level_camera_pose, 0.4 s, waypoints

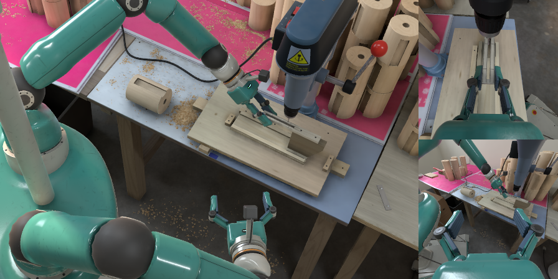R 111 999 581, -7 21 98, 100 -5 8, 96. L 220 1194 952, 68 63 -38, -48 0 -87, 21. Camera 1282, 4 81 59, 100 -5 0
R528750395493521598600495508096 L555799488568563462452500413021

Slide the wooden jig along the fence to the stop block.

L554799490568563462452500412000
